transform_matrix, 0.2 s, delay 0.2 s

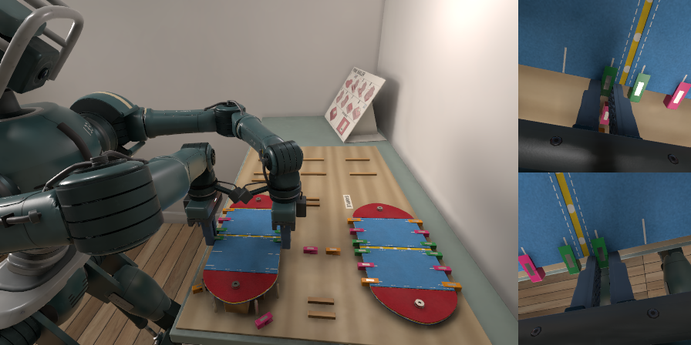R 332 81 51, 0 0 -100, 0 -100 0, 11. L 509 82 52, 0 1 -100, 0 100 1, 11. Base. Camera 553 -434 494, -16 88 -45, 99 15 -7
right matrix: 1.000 0.001 0.000 0.332 0.001 -1.000 -0.004 0.081 0.000 0.004 -1.000 0.051; gripper: 0.011
left matrix: -1.000 -0.004 0.001 0.509 -0.004 1.000 0.007 0.082 -0.001 0.007 -1.000 0.052; gripper: 0.011
base: 0.000 0.000 0.000

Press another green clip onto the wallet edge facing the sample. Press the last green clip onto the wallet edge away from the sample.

right matrix: 1.000 0.002 -0.009 0.329 0.002 -1.000 -0.004 0.081 -0.009 0.004 -1.000 0.052; gripper: 0.000
left matrix: -1.000 -0.004 0.007 0.511 -0.004 1.000 -0.004 0.081 -0.007 -0.004 -1.000 0.053; gripper: 0.000
